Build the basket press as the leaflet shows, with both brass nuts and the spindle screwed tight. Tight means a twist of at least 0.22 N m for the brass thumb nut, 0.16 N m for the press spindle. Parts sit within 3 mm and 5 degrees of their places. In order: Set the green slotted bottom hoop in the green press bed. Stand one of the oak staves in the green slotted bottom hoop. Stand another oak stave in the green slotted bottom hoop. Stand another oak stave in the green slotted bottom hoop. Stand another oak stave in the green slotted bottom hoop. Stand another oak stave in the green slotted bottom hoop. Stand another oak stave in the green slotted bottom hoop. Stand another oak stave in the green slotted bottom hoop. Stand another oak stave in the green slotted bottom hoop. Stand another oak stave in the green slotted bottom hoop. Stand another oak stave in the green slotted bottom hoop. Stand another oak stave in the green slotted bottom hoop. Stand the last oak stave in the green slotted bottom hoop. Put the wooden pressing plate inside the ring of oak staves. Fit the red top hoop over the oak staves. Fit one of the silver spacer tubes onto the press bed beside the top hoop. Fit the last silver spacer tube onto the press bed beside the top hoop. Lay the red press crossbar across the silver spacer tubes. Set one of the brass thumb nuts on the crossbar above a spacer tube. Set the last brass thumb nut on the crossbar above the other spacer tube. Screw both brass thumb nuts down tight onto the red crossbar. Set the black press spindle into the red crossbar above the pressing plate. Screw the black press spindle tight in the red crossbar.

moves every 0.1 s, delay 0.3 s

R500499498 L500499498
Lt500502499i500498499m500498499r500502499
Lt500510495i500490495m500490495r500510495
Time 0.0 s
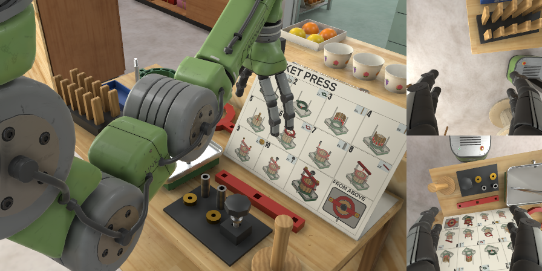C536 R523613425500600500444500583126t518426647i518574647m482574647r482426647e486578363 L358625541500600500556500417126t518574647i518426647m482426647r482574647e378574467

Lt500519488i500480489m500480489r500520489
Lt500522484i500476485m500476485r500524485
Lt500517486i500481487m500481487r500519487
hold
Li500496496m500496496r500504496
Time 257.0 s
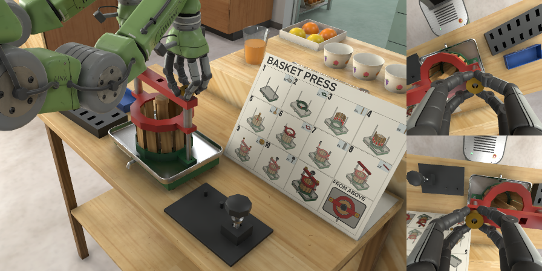C536 R489622462499600499432500574012t517485648i518513647m482515647r482486648e451582399 L455623503500600500476500597000t521505642i518493643m482494643r482510644e395581460

R499499500500555500500i500499500m500494498e501500500 L499498501500551500500
R499499500500555500500e501499500 L499498501500552499500
R499499500500555500500 L500498501500552499500
R499499499500556500500t500504498m500494498e500502500 L500498501500552500500
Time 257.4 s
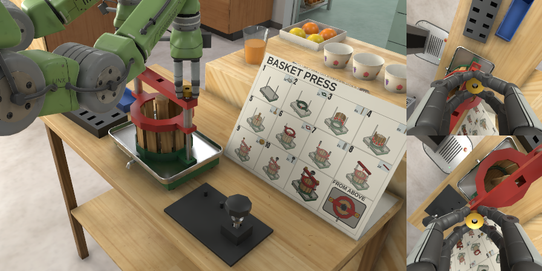C536 R489622462500600499508501600012t517486647i518514647m482515647r482487648e451582399 L455623503500600499551501586000t521505642i518493643m482494643r482510644e395584461

R499499499500556499500 L500498501500552500500
R499499500500555499500m500493498r500500499 L500498500500552500500
R499499500500555500500i500498500 L500498500500551499500
R499499499500543500500 L501498500500540499500
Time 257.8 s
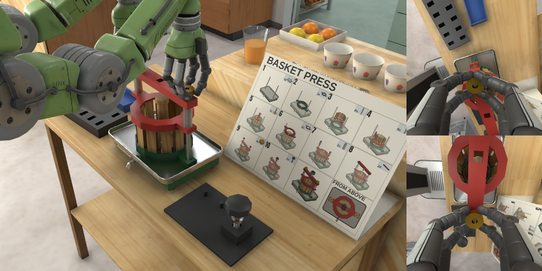C536 R489622462499600500579501561012t518486647i518514647m482515647r482487648e451582399 L455623503500600499597501526000t521505642i518493643m482493643r482510644e396588462

R499498499500521500500 L501498500500520500500
Lt498491497i500520490m500519491r500477489e497485498
R500499499t500503499r500500501 Le497487498
Rm500493497 Le496487497
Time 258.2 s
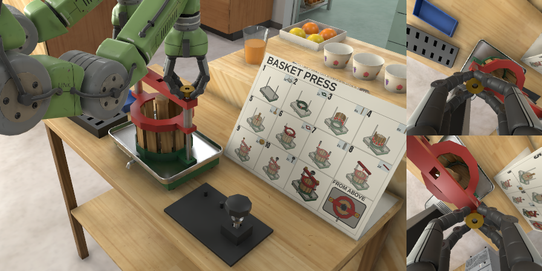C536 R489622462500600500600500498011t518486647i518513648m482515647r482486647e451585400 L455623504500600499593500463000t521505642i518493643m482493643r482510644e396588462

Rt499503500m500493497
Rm500493497 Lt497491495i500521489r500477488
Rt499496500i500506499m500500498r500494500 Lt499493496i500518491m500517491r500479490
Rt500491499i500511499m500505498r500489499 Lt499503500i500506497m500505497r500492496
R499498499500497500500t501491499i500511498m500506498 L500497499500496499500t499514503i500491502m500490502r500507501
R500496499500493500500m500506498r500496499 L500496499500491499500t498517504i500486503m500485503r500512502
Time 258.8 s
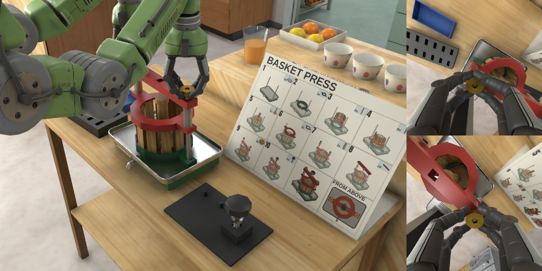C536 R489622462499600500600501497011t517486647i518513648m482514647r482486648e452586400 L455622504499600499592500461000t521504643i518492644m482493644r482510645e396587462

R500496499500480500500t501499500i500501500m500505500 L500494500500480500500t498516503i500485502m500484502r500513501
R499496499500462500500m500503502r500501500 L499495500500464501500t498509501i500488501m500487502r500510501
R498496499500449500500r500501500 L499497499500453501500t499502500i500496500m500495500r500503500
R499497498501445500500 L499499498500449501500t500499500i500501500m500501500
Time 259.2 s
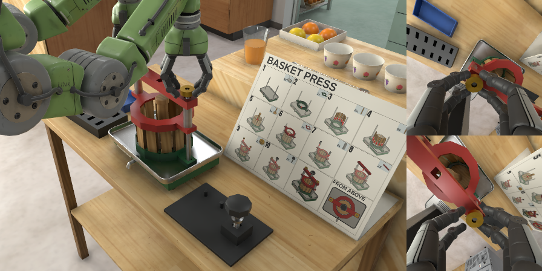C536 R489621462499600500600501505031t518477646i518524646m482520644r482477647e452585400 L455621504500600499595499470020t520519646i518483646m482483646r482517646e396587462

R499499498501445500500i500499500 L499499498501449500500t500498500r500499500
R500500499500445500500 L499500499501449500500r500499500
R500500499500445500500 L500499499500450500500
R500499500500445500500 L500499499500450500500
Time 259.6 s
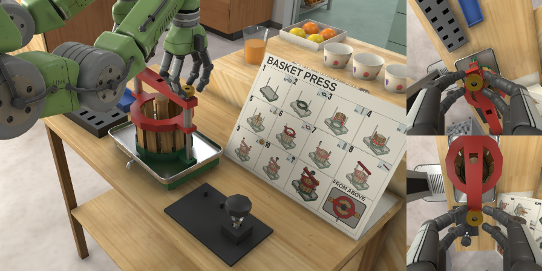C536 R489620462500600500570500571029t519478647i518523647m482522647r482477647e451581399 L455621504500600499593501537030t519523647i518477647m482477647r482523647e396582461

R499499499500445500500 L499499499500449500500
R499499499500445500500 L499500499500449500500
R499499499500445500500 L499499499500450500500
R499499499500446500500 L499499499500450500500
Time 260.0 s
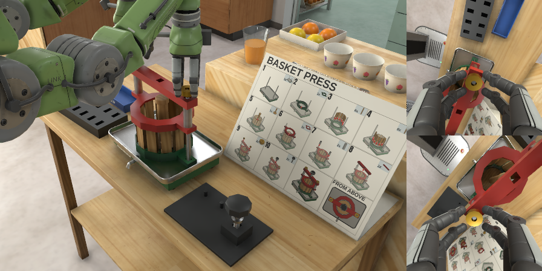C536 R489620462500600500496500600028t519478647i518522646m482522647r482477647e450578398 L455621504500600500542500591028t518522647i518478647m482478647r482522647e394578460

R500499499500446500500 L500499499500450500500
R500499499501445500500 L500499499500450501500
R500500499501445500500 L499499499500449501500
R499500499500445500500 L499499499500449500500e500497500
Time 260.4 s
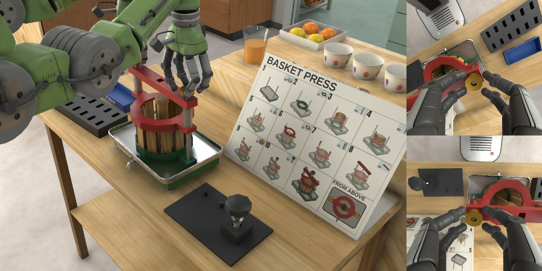C536 R489620462500600500424500565028t519478647i518522646m482522647r482477647e450574397 L455620504500600500469500595028t518522647i518478647m482478647r482522647e393574460

R499499499500445500500 L499499499500449500500
R499499499500445500500 L500499500500450500500e501502501
R499499499500445500500e501498501 L499500499500450500500
R499499499500445500500 L499499499500449500500e501503501
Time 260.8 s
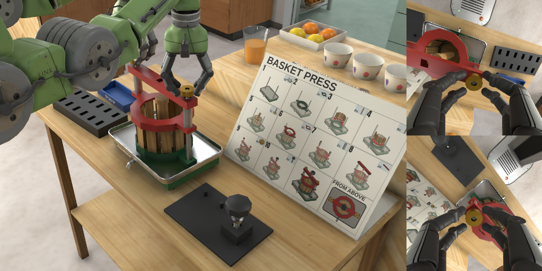C536 R489620462500600500401500489028t519478647i518522646m482522647r482477647e449571397 L455620504500600499412500547028t518522647i518478647m482478647r482522647e393571459

R500499499500445500500e500500501 L499499499500449500500
R499500499500445500500 L500500499501449500500e501502501
R499499499501445500500e500500500 L500499499501450500500e502502501
R499499498501445500500e501502500 L499499499500450500500e501501501
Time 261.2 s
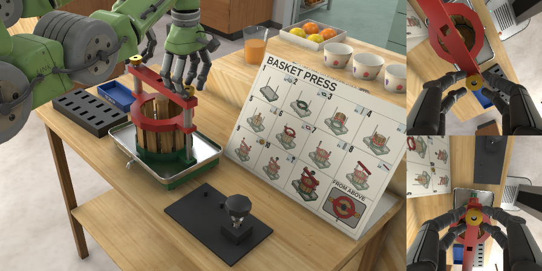C536 R489620462500600500440499420028t519478647i518522646m482522647r482477647e449568396 L455621504500600499403500474028t518522647i518478647m482478647r482522647e393571459

R500499499500445500500e501502501 L499499499500449500500e501500501
R500499499500445500500 L499499499500449500500
R499500499500445500500e501500501 L499499499500449500500e501499501
R499499499500445500500 L499499499500449500500e501501501
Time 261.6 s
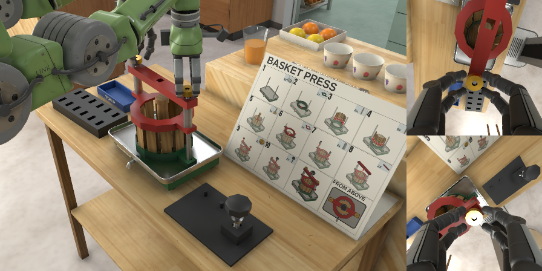C536 R489620462500600500518500402028t519478647i518522646m482522647r482477647e449568396 L455620504500600500447500415028t518522647i518478647m482478647r482522647e393571459

R499499499500445500500e501497501 L500499499500449500500e502501501
R500499499501445500500e501501501 L500499499500450500500
R499503498500457501500 L499503498500461500500e501501501
R499504499500479500500 L499504499500481500500
